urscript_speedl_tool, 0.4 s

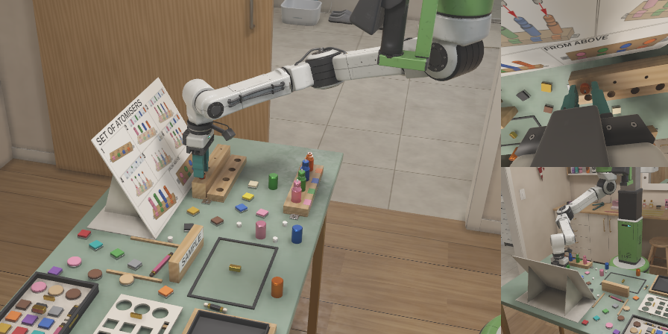R -122 927 1622, 0 100 0, 26 0 97, 27. Base. Camera 1804, 1 49 87, 100 -2 0

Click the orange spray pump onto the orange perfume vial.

speedl(in_tool([-0.002, 0.000, 0.001, 0.00, 0.00, 0.00]), a=5)
rq_move(254)
set_base([0.000, 0.000, 0.000])
